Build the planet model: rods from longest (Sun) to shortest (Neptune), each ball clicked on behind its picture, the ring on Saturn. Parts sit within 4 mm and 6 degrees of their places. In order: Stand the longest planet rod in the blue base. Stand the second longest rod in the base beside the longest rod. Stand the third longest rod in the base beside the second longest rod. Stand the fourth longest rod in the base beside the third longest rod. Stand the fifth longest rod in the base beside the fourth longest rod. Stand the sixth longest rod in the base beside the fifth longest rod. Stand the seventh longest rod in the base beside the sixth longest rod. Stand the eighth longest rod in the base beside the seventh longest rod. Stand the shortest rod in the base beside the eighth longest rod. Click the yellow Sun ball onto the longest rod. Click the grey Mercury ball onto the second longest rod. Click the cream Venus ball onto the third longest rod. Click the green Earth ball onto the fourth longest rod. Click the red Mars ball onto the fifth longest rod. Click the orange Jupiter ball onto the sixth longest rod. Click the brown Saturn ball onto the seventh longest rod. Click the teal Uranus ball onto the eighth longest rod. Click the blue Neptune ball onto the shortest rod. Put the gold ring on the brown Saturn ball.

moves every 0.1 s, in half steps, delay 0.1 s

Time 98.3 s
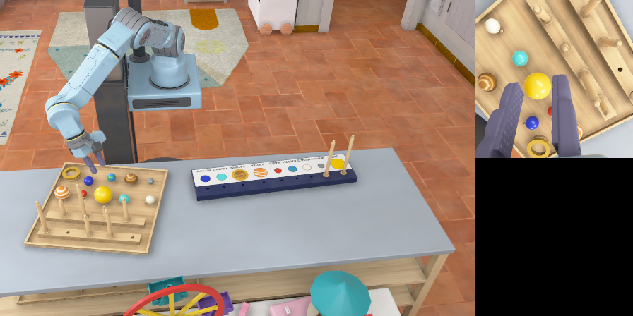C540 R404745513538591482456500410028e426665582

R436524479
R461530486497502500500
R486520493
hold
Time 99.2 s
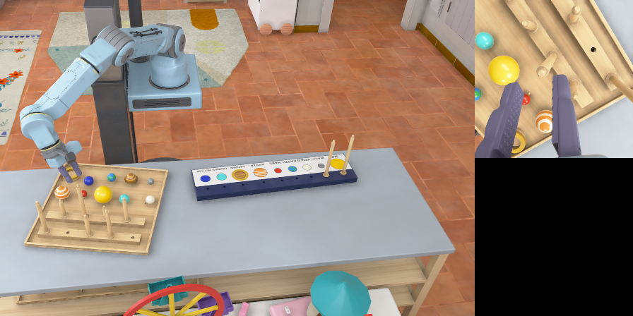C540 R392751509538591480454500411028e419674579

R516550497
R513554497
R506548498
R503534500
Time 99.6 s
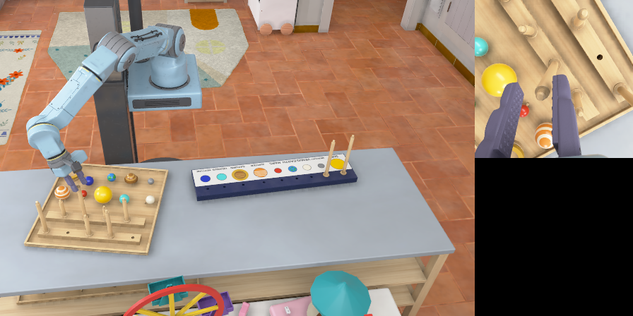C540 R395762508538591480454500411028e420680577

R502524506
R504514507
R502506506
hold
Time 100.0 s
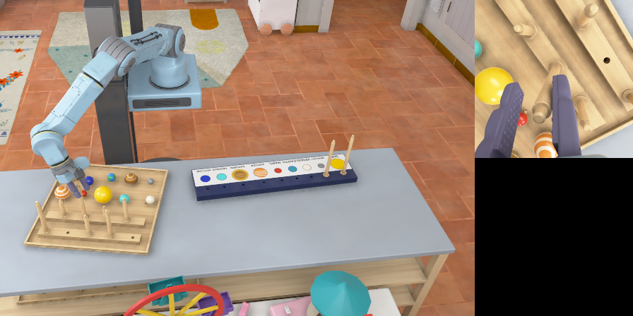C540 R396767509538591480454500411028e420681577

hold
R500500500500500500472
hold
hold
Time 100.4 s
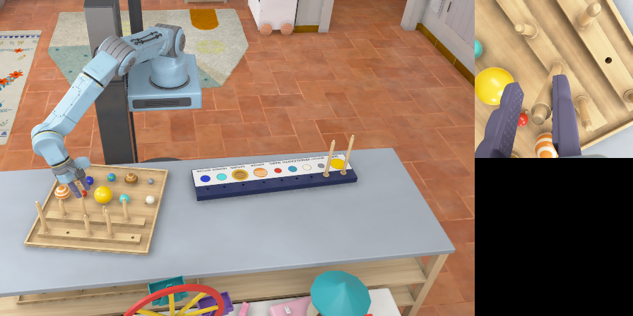C540 R396767510538591480454500411027e420681577

hold
hold
hold
hold
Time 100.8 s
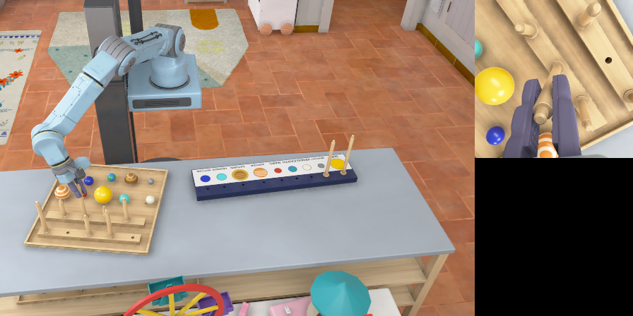C540 R396767510538591480454500411010e420681577

hold
R500480500
R503458500
R511434506
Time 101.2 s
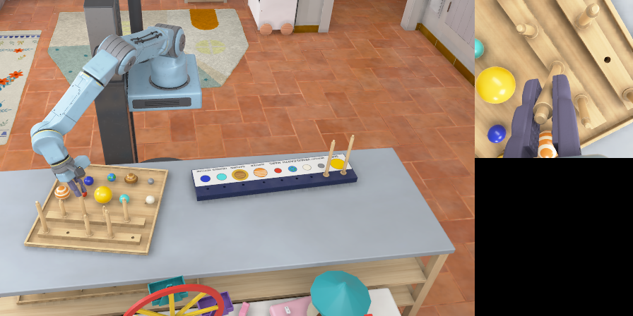C540 R396764510538591480454499411010e420680577

R525424516501498502500
R551428530502496499500
R572444543502496499500
R587462551500494500500
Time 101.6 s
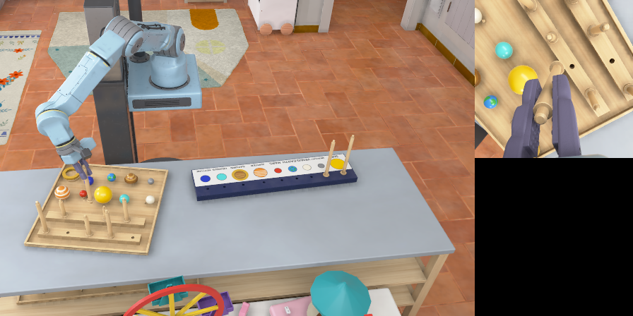C540 R406748516538591481456500410010e429662583

R593474554500494500500
R594486556503494500500
R594490556503494500500
R599492554500494500500e548448540
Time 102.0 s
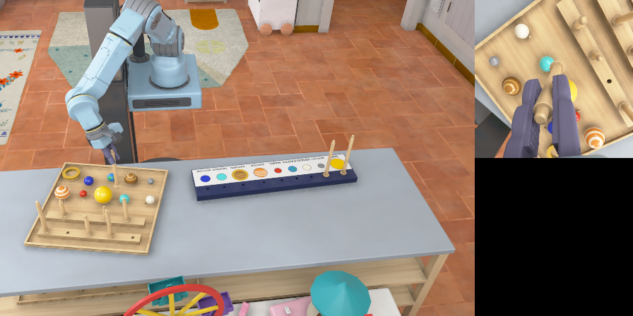C540 R427744528539591483460500408010e443648591

R597494550500492500500
R599496546500492500500
R603498545502492499500
R604500542502492499500
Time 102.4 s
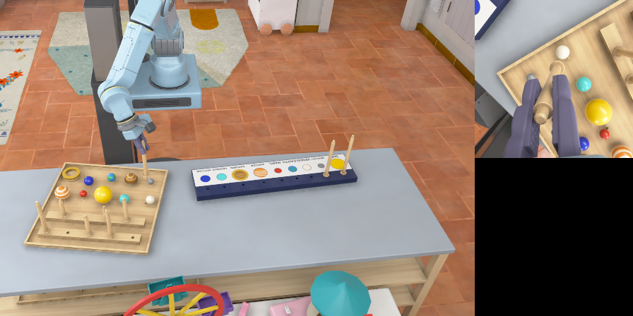C540 R449743539540591485466500406010e453639600

R603502535500492500500
R609504530500492500500
R610504528500492500500
R609506524500492500500
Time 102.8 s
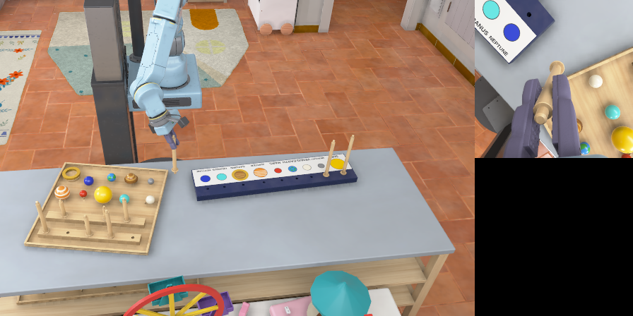C540 R472743546540591488471500404010e465636605

R608508522500490500500
R608510520500490500500
R609508521500492500500e544504514
R611508523500492497500e544506514
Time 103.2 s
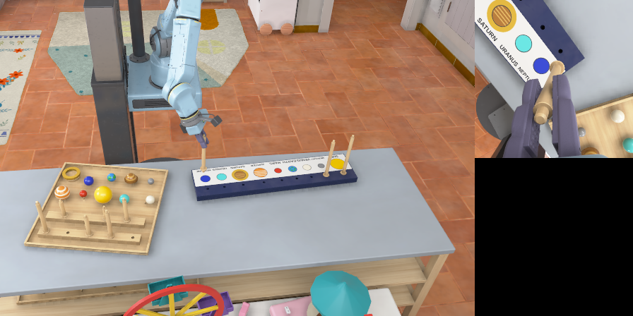C540 R496745552541591491478500402010e476637609

R609508521500492497500e550510515
R608508520500492500500e554514516
R611508523500492500500e557516516
R606508521500492500500e554518516
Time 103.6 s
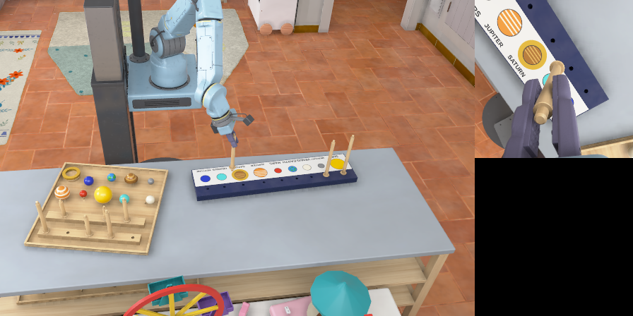C540 R520747556542591493484500401010e488639612

R609508521500492500500
R611510523500492500500
R608508522499492498500
R606508521499494498500
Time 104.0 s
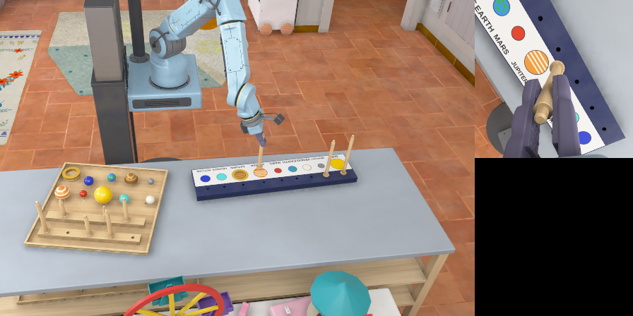C540 R544749561542591496490500401010e501645617

R608508520500494500500
R609508521500494500500
R609510521500494500500
R602514519499496498500
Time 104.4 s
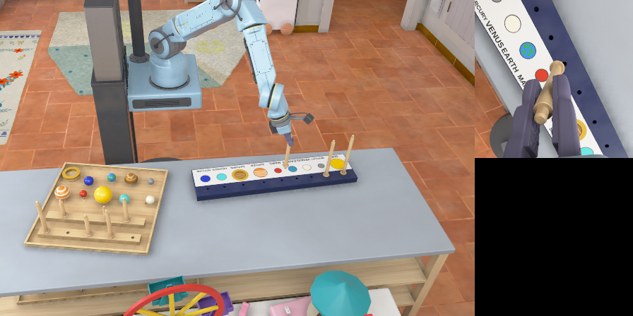C540 R568751566542591498494500400010e514654622

R592520517
R570526513499498498500
R546530507500498500500
R520520501
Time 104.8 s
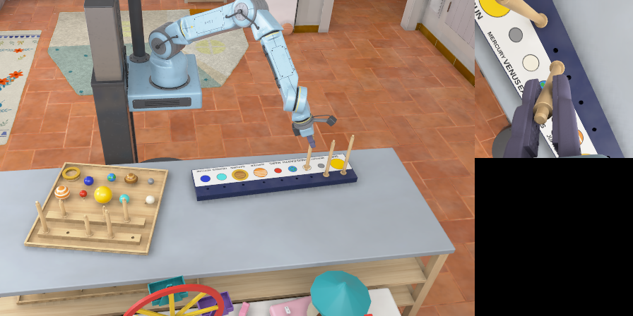C540 R583757569542591498496500400010e523663624

hold
hold
hold
hold
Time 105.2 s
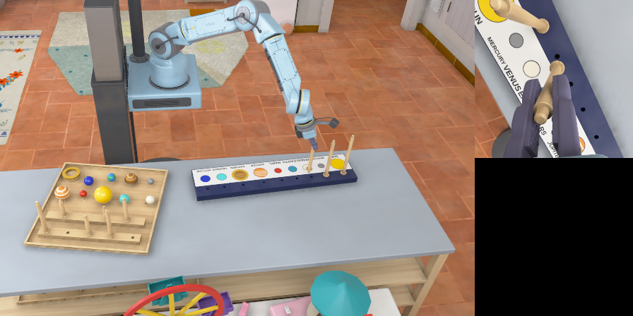C540 R584758569542591498496500400010e523664624

hold
R513510499
R526520499
R520524498
R507520499
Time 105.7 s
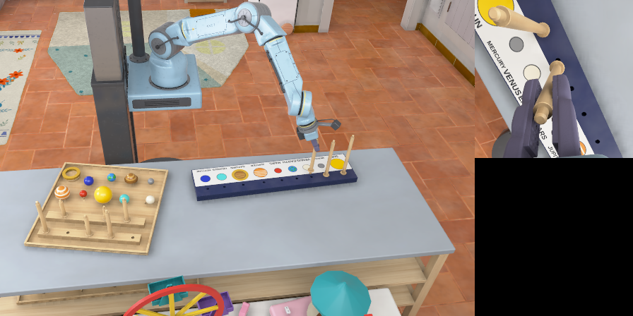C540 R587760569542591498496500400010e526668624

R500518500
R500518500
R499516498
R500516500
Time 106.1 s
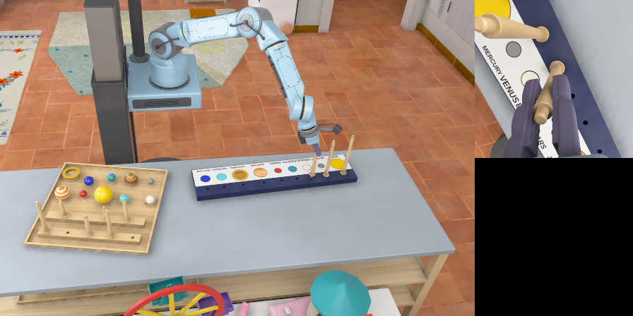C540 R587764569542591498496500400010e526670623

R500518500
R500522500
R500524500
R500522500
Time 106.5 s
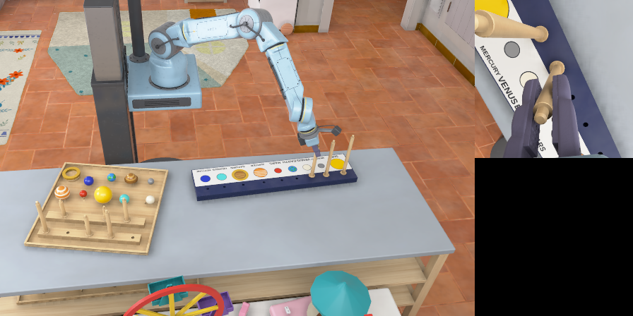C540 R587766569542591498496500400010e526671622

R501512502
R501502502
hold
R500500500
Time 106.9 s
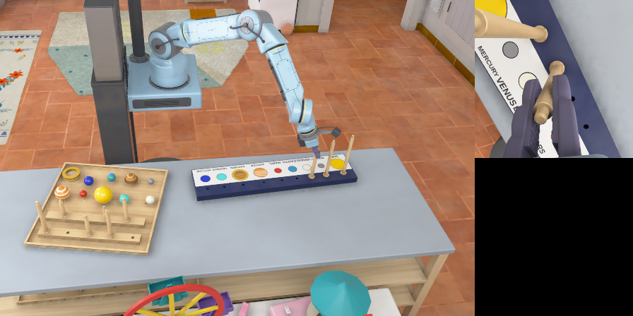C540 R587766569542591498496500400010e527671622

hold
hold
R500500500500500500511
hold
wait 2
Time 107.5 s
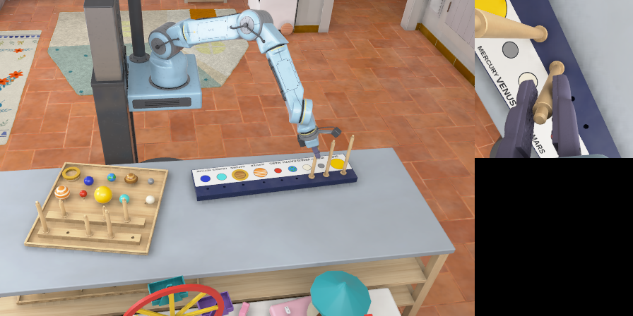C540 R587766569542591498496500400022e527671622

hold
hold
R500482497
R499460496
R498434494
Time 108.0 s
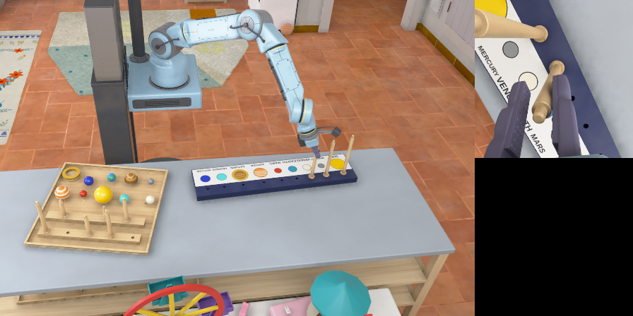C540 R587764568542591498496500400022e526669623

R490422495500502500506
R457434487500504500500
R419454475500508500500
R400478465500512500500
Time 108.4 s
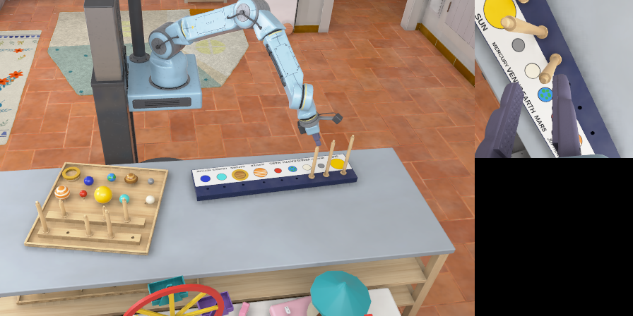C540 R581749566542591497494500400028e519658624

R396492466500512500500
R394500468500514500500
R396502466500516500500e446468472
R396502466501516502500
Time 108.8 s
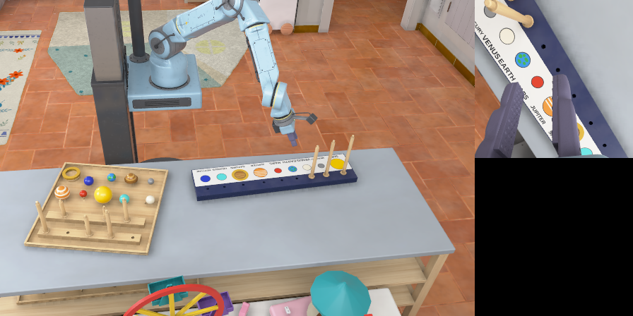C540 R561747559542590493485500401028e511651621

R395502465501516502500
R394502468500518500500
R393502466500520500500
R393500466500520500500
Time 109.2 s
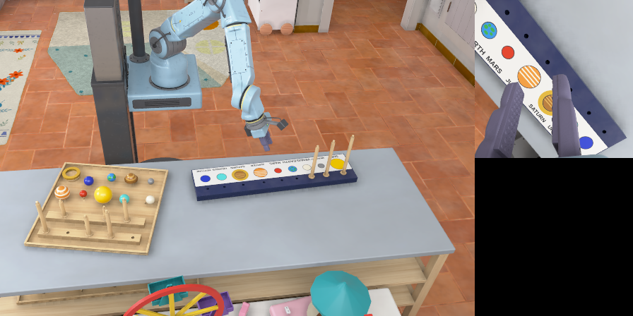C540 R535748551541590488471500404028e497645614

R393500466501522502500
R390502466501524502500
R393502466500522500500
R396500466500522500500
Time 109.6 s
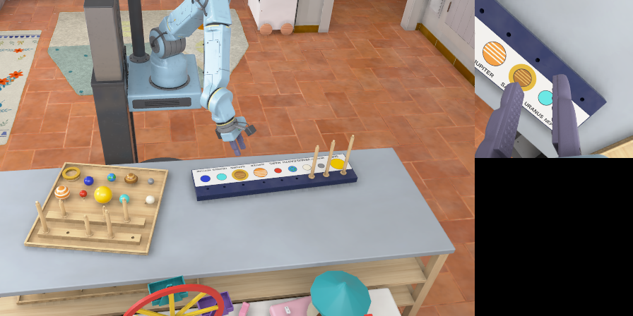C540 R514748544538591482457500410028e490643610

R393502466500524500500
R396502466500524500500
R393502466498524501500
R394500468498524501500e455502476
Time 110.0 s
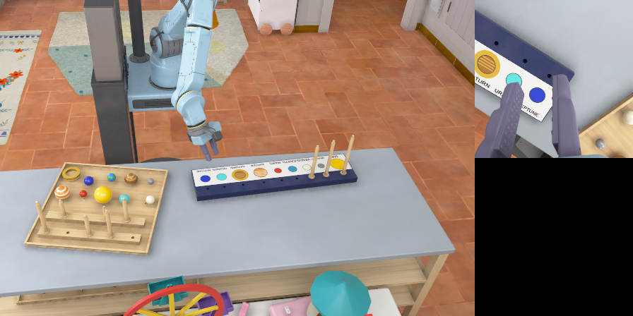C540 R491748537535591476442500419028e481642605

R394500468500524500500
R393502466500524500500
R393502466500524500500
R394502468500524500500
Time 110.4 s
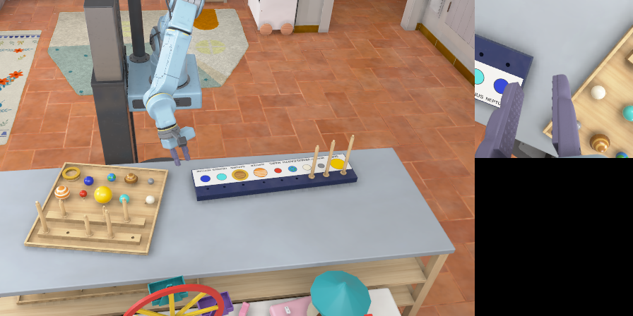C540 R468748529529591469428500431028e471644599

R394500468500524500500
R394500468500522500500
R394500468500522500500
R393502466500522500500
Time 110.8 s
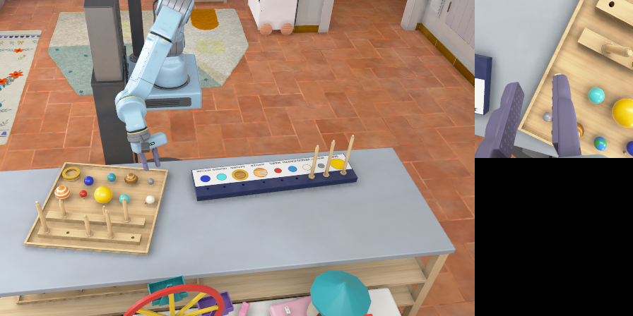C540 R442748521523591464415500447028e460649591

R394502468500522500500
R396500469498520501500
R394500468498520501500
R392502468500520500500
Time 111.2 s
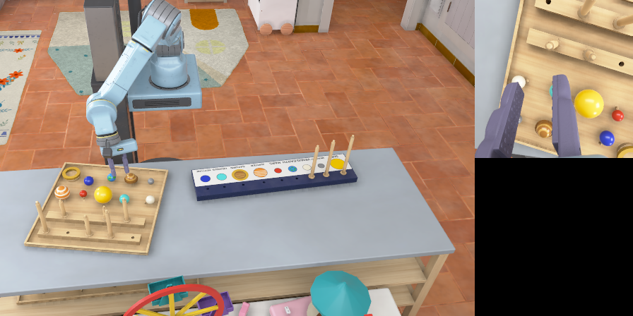C540 R421749515518591461409500459028e453655586

R396502469500518500500
R396500469498516501500
R394500468498516501500
R396502469500514500500
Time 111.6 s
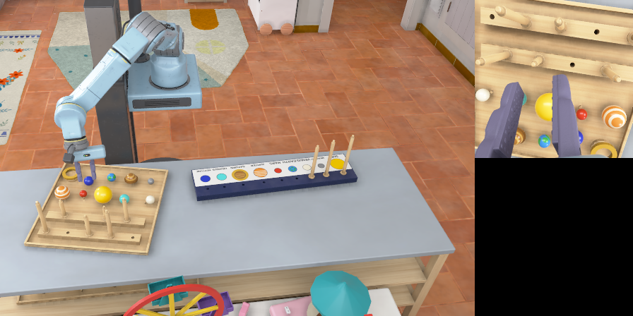C540 R398749507512591459404500473028e441664580

R394502468500514500500
R400506468500512500500
R413512470498510501500
R435524477498506501500
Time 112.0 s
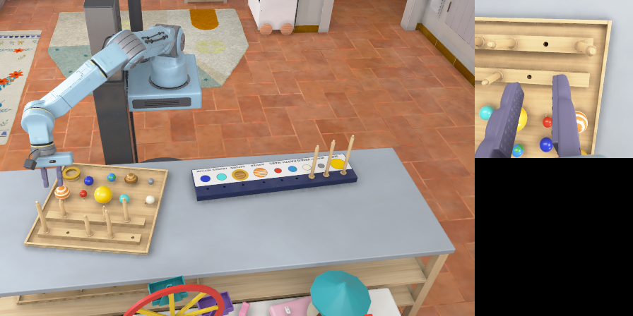C540 R373750499507591459401500484028e422681576

R460532485500504500500
R484522490
hold
hold
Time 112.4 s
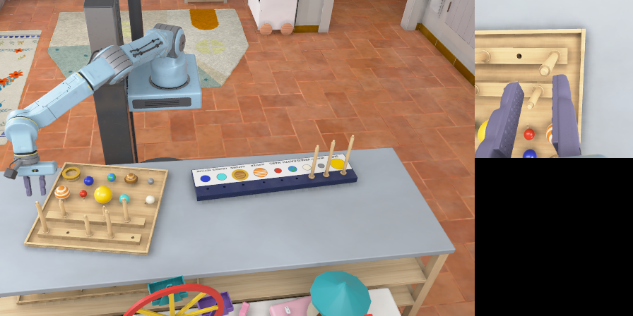C540 R365755496506591459401500486028e416689575

hold
R502532490
R505562482
R505572485
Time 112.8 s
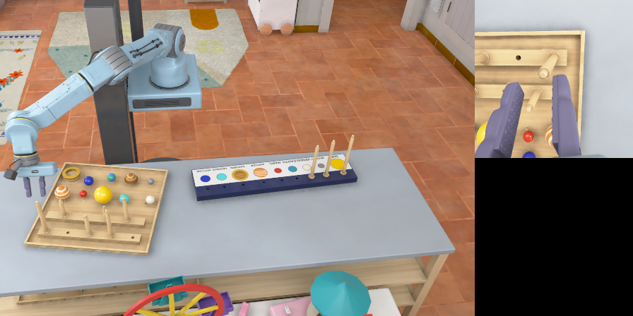C540 R365757496506591458401500486028e415690575

R505556493
R504534499
R508518501
hold
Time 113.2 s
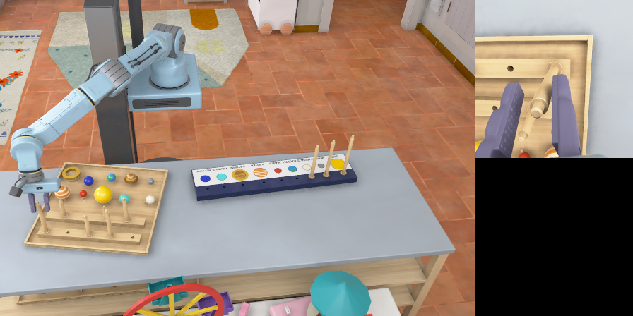C540 R366770494506591459401500486028e415699574

hold
hold
R500500500498500501472
hold
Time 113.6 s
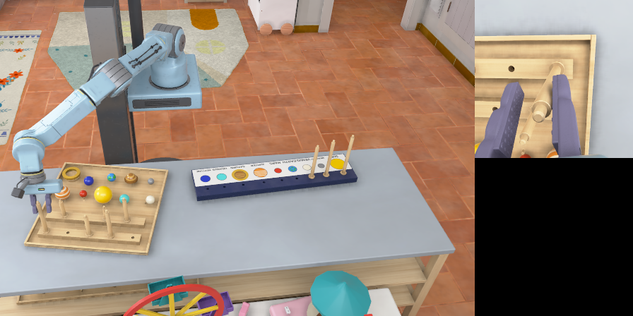C540 R367770494505591458401500486028e415699574

hold
hold
hold
hold
